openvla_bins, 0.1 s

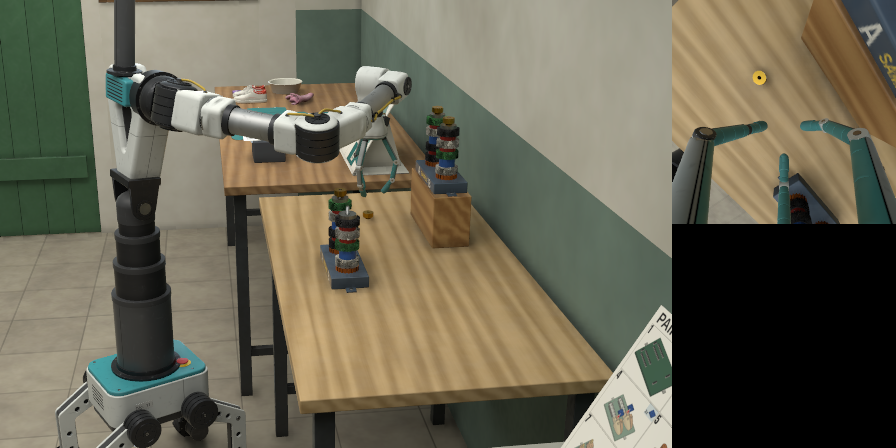R 92 -94 2568, -1 94 34, 51 29 -81, 57, tips 0 -35 199, 30 17 199, -30 17 200. Base. Camera 917, 0 -94 -34

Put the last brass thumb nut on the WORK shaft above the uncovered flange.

128 129 146 129 119 124 84 128 128 128 128 128 128 128 128 128 128 128 128
